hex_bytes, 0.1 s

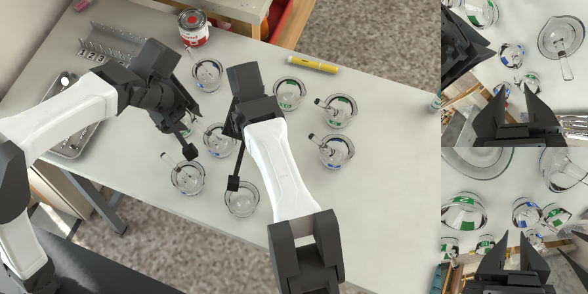R -34 947 499, -12 85 51, -93 -27 24, 25. L -127 910 516, 25 89 37, -77 42 -49, 38. Camera 1041, -7 89 44, 100 7 0

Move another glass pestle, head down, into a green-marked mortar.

7DC8188107E77D9800ABE7F87E880E81F7F57EE7D8
